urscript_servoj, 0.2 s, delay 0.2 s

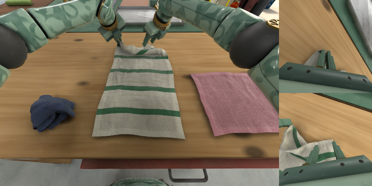R joints 113 7 -90 42 115 -76 18, 786 -47 840, 36 30 -89, 62 -79 -1, 44. L joints 114 16 -93 58 -127 74 -118, 799 110 846, 54 -8 -84, 48 -79 38, 6. Torso joints 127. Base. Head 0 54. Camera 245 0 1144, 58 0 -81, 0 -100 0
servoj([1.9696, 0.1177, -1.5751, 0.7260, 2.0116, -1.3203, 0.3079]) # right
rq_move(152) # right
servoj([1.9832, 0.2750, -1.6151, 1.0102, -2.2199, 1.2972, -2.0576]) # left
rq_move(240) # left
set_torso([0.127])
set_base([0.000, 0.000, 0.0000])
set_head([0.0012, 0.9512])

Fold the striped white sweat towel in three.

servoj([1.9677, 0.1082, -1.5830, 0.7188, 2.0074, -1.3205, 0.3397]) # right
servoj([1.9805, 0.2759, -1.6149, 1.0103, -2.2206, 1.2941, -2.0559]) # left
rq_move(238) # left
set_base([0.000, 0.000, -0.0004])
set_head([0.0024, 0.9512])
